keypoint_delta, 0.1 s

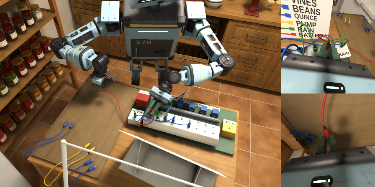R -234 957 928, -16 99 4, -27 0 -96, 12. L 58 906 714, -53 53 -66, -78 0 62, 12. Base. Camera 1023, 1 73 68, 100 -1 0

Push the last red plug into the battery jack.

R500501499497499488503499512 L500507499512503492492503508 B500500500
